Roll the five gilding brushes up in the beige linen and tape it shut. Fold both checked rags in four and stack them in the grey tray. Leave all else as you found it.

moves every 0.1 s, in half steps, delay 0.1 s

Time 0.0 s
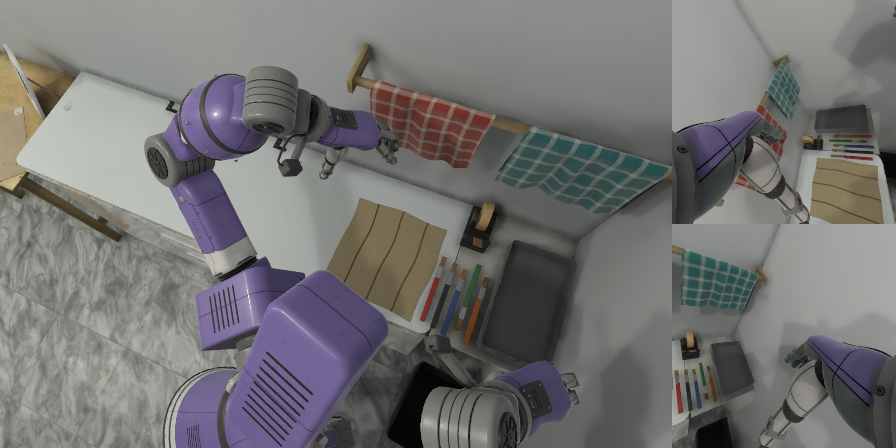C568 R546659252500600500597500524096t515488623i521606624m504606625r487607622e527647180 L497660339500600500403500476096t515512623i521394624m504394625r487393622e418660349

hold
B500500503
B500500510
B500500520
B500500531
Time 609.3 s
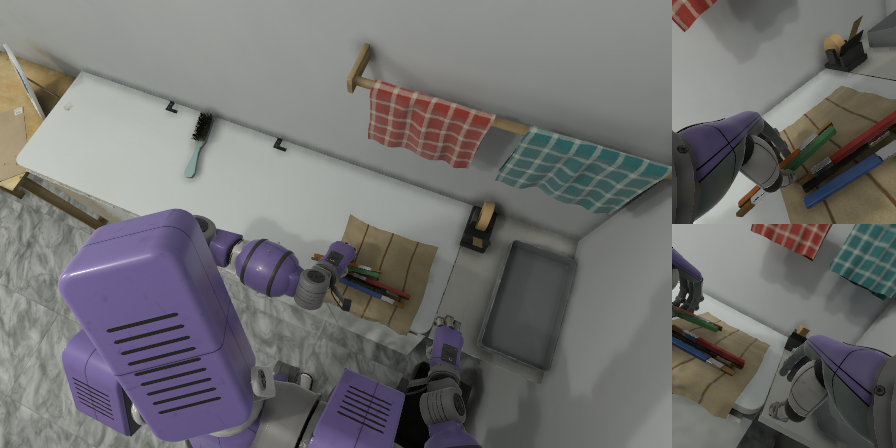C568 R538770281495595530539474588042t515518625i521575625m504575625r487576622e536711173 L488776326505599510455511411016t516470624i521438625m504441626r488443622e404723329

L549500453e555518480
L547504455502502500500e555518478
L547508457502502498500r500501500e553516477
L535514470
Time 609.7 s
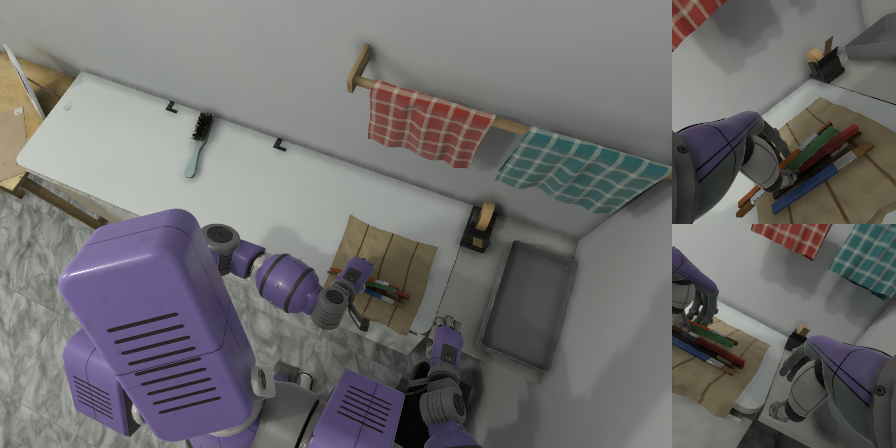C568 R538770281495595530539474588042t515518625i521575625m504575625r487576622e536711173 L497777317506599512454513412016t516470624i521438625m504441626r487444622e414726326

L521516482
L508514490r500502499
hold
hold
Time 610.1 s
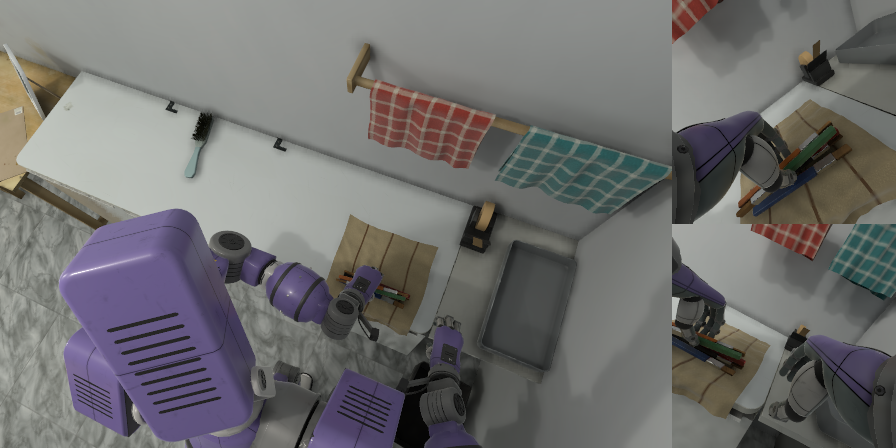C568 R538770281495595530539474588042t515518625i521575625m504575625r487576622e535711173 L501779314507599512454514412016t516470624i521438625m504441626r487444622e420729322

hold
Lm500505498
hold
hold
hold
hold
hold
hold
hold
Lt499489497
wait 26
Lt498489497
hold
hold
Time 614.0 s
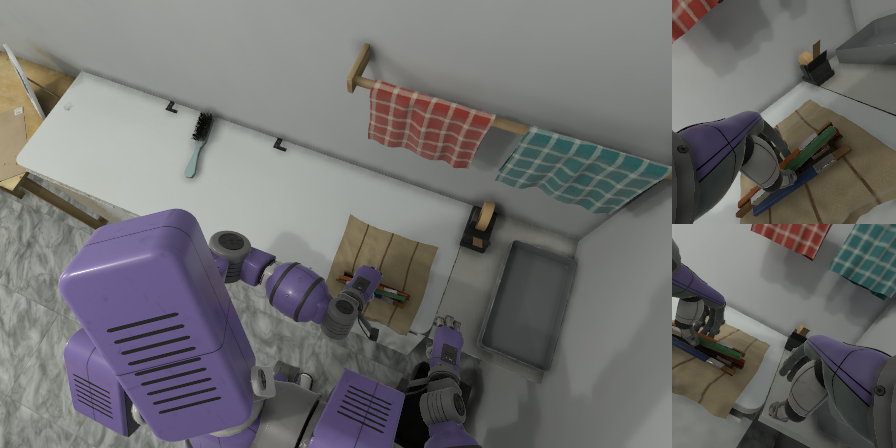C568 R538770281495595530539474588042t515518625i521575625m504575625r487576622e535711173 L501779314507599512454514412016t515470624i521438625m504441626r487444622e419729322

Lt499489497i500504499
hold
hold
hold
L502502500502504500500
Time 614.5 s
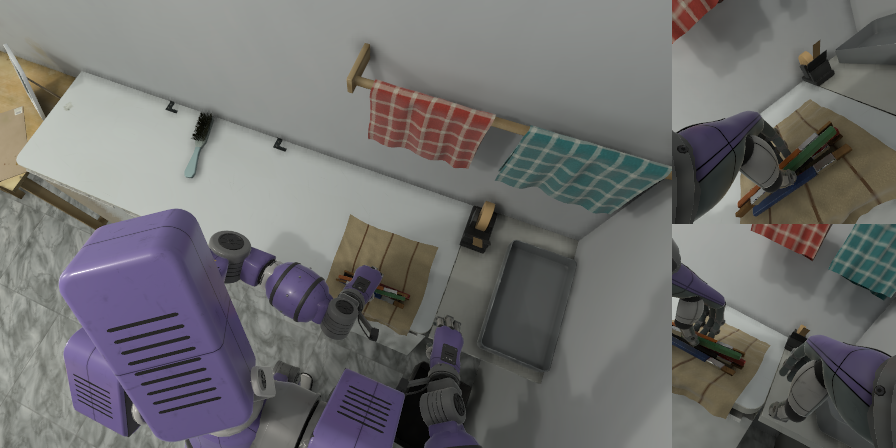C568 R538770281495595530539474588042t515518625i521575625m504575625r487576622e535711173 L501779314507599512454514412016t515470624i522438625m504441626r487444622e419729322

L502506500502506500500
L502508500500510502500
L504510499500514500500
L504510499500512500500
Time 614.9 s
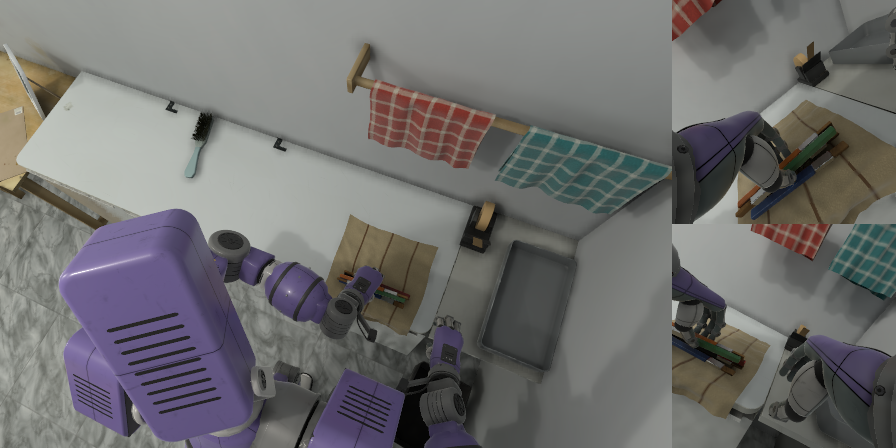C568 R538770281495595530539474588042t515518625i521575625m504575625r487576622e535711173 L502781314507599512447514416016t515470624i522438625m504441626r487444622e418728323

L502508498500508500500
hold
L500500500i499505499
hold
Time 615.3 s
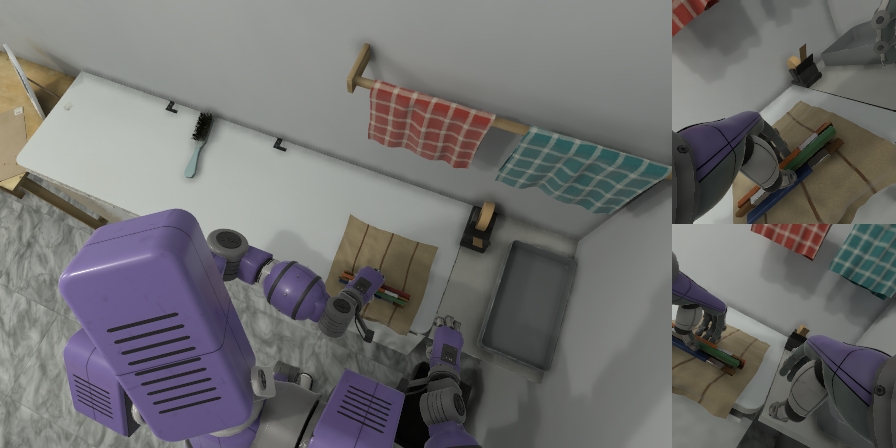C568 R538770281495595530539474588042t515518625i521575625m504575625r487576622e535711173 L502782314508599512444515418016t515470624i522438625m504441626r487444622e418728323

hold
hold
Lt499492498i500503499m500504499r500501500
Lt500498500i500501500m500501500
Lt500501500i500499500m500499500r500499500
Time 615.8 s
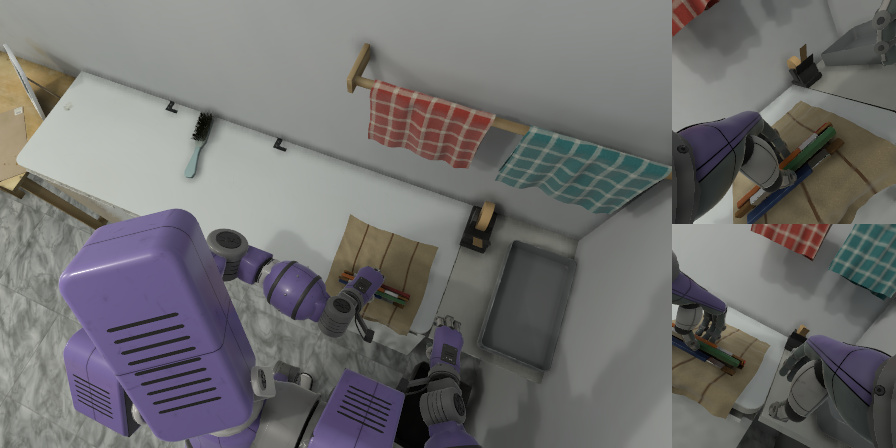C568 R538770281495595530539474588042t515518625i521575625m504575625r487576622e535711173 L502782314508599512444514418016t515470624i521438625m504441626r487443622e418728323

Lt500501500i500499500m500499500r500498500
Lt500501500i500498500m500498500r500497500
Lt500502500i500497500m500497500r500497500
Lt500504500i500496500m500496500r500496500
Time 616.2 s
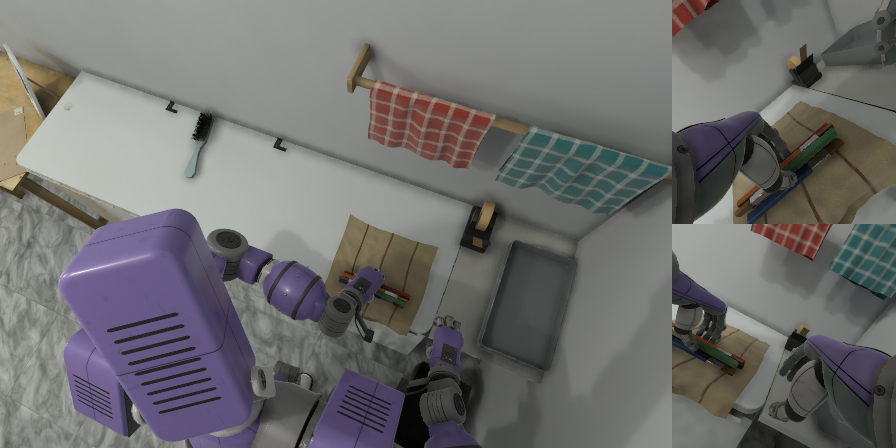C568 R538770281495595530539474588042t515518625i521575625m504575625r487576622e535711173 L502782314508599512444514418020t515472625i521436625m504439626r487441622e418728323

Lt500502500i500498500m500494499r500492500
Li500499500
hold
Lt500499500
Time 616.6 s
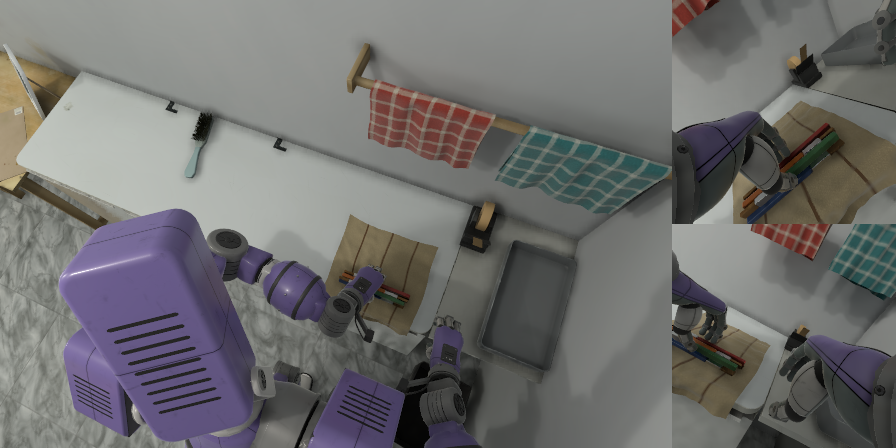C568 R538770281495595530539474588042t515518625i521575625m504575625r487576622e535711173 L502782314508599512444514418027t515475625i521433625m504433625r487434622e418728323

hold
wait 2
L500486498
L494472499
L476464500501496496500e482488515
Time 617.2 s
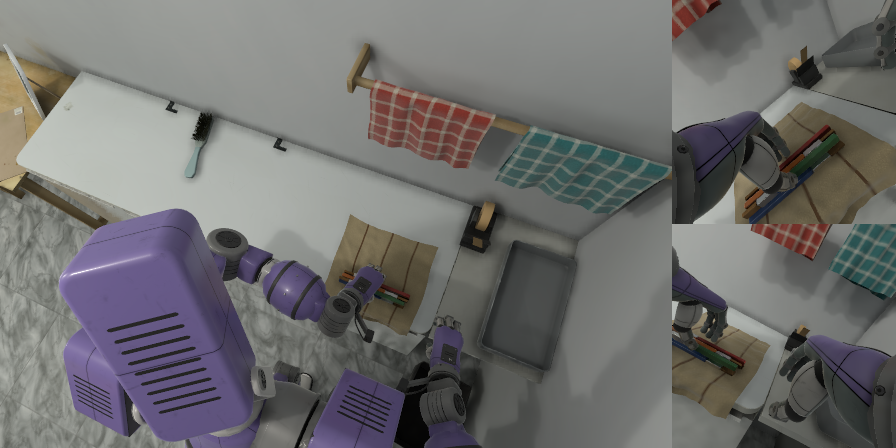C568 R538770281495595530539474588042t515518625i521575625m504575625r487576622e535711173 L502779313508599512444514418026t515474625i521433625m504433625r487433622e417727324

L455464500503494491500
L443472500503492491500
L437482499503492491500
L433492497508494488500e440502502
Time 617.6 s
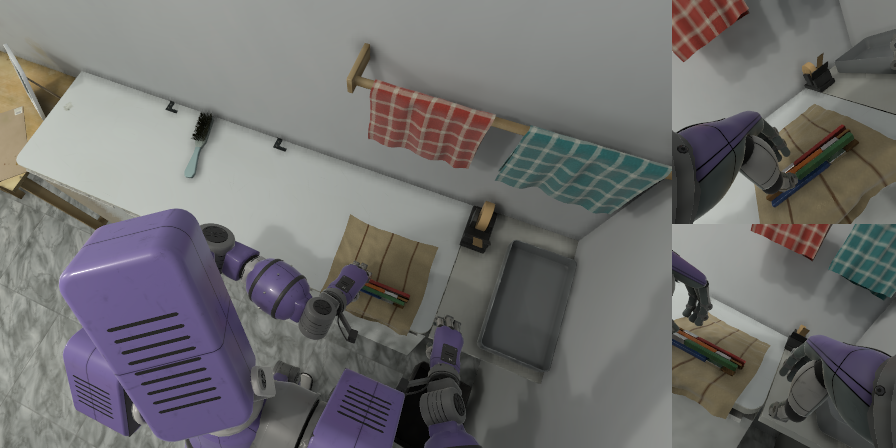C568 R537770281495595530539474588042t515518625i521575625m504575625r487576622e536711173 L490772313514598515450520416026t515474625i521433625m504433625r487433622e407727326

L430500494512494486500e438504496
L433504489512492486500e441508490
L434506485512494486500e443510486
L434510483512494488500e442510484
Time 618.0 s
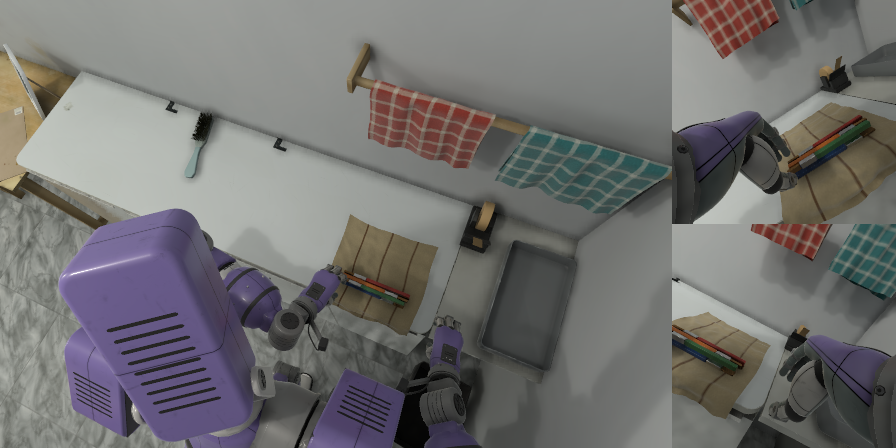C568 R537770281495595530539474588042t515518625i521575625m504575625r487576622e536711173 L477772312523595523456531416026t515474625i521433625m504432625r487433622e397727325

L434512485512494488500e446508481
L447510489510496490500
L464508490507498495500
L481506495
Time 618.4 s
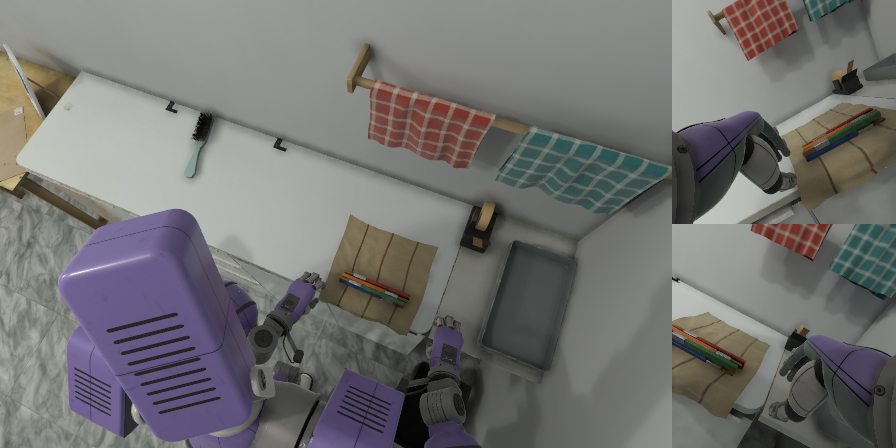C568 R537770281495595530539474588042t515518625i521575625m504575625r487576622e536711173 L465774309529590532462541417026t515474625i521433625m504432625r487433622e385729322

L494504499500498500500
hold
L502500500500500500500
Rt500499500i500501501m500502500r500501500 Lt500502500i500497500m500498500r501497500
R494504499502500500500t500493500i500507501m500507500r500507500 L500502500502500500500t500508500i500492500m500492500r501492500
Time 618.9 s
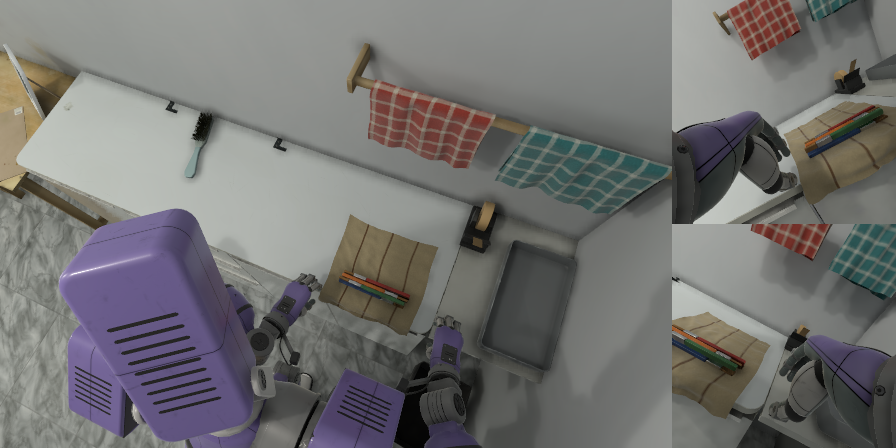C568 R538770281495595530539474588042t515518625i521576625m504575625r487576622e535711173 L463775309530590532463542417026t515474625i521433625m504432625r487433622e383729321

R488508500504500499500t500491500i500508500m500508500r500508500 L502504498504500499500t500513500i500487500m500487500r500488500
R480510499508500497500m500506500 L501506494506500497500t500514500i500486500m500486500r500488500
R473512499511500494500r500503500 L503508491506500497500r500490500e498514486
R469514499513500494500 L503510491506500497500e495518481
